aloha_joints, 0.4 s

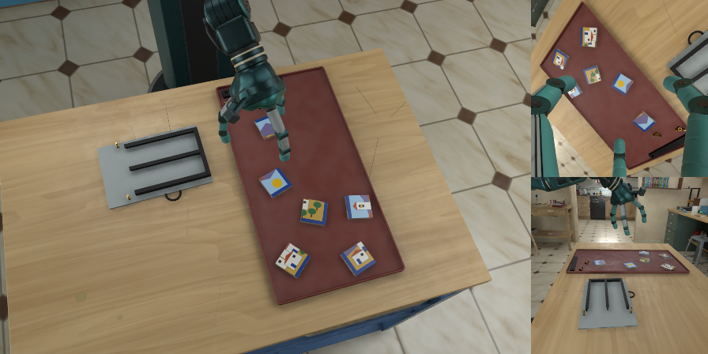R joints 31 13 93 28 -55 146, 534 -203 206, 30 -4 -95, -95 4 -30, 129, tips 0 -73 153, 63 36 153, -63 36 153. Torso joints 827. Base. Camera 907 -517 1028, -32 29 -90, 58 81 5
[0.541, 0.225, 1.627, 0.489, -0.964, 2.548, 0.87, 0.000, -0.073, 0.153, 0.063, 0.036, 0.153, -0.063, 0.036, 0.153, 0.827, 0.000, 0.000, 0.000]

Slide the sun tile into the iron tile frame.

[0.541, 0.171, 1.540, 0.903, -0.667, 2.199, 0.70, 0.000, -0.063, 0.153, 0.049, 0.029, 0.153, -0.049, 0.029, 0.153, 0.827, 0.000, 0.000, 0.000]
